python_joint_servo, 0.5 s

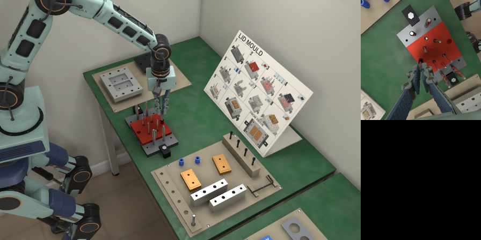R joints 5 31 0 103 1 47 -86, 517 -46 100, 0 0 -100, -99 16 0, 6. Torso joints 335. Base. Camera 267 -964 1059, 23 64 -73, 95 -32 1
arm.servo_j([0.091, 0.535, -0.006, 1.796, 0.009, 0.815, -1.509])
arm.gripper.move(0.006)
torso.move(0.335)
base.move(0.000, 0.000, 0.000)

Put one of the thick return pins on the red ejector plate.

arm.servo_j([0.092, 0.550, -0.005, 1.805, 0.008, 0.788, -1.508])
arm.gripper.move(0.000)
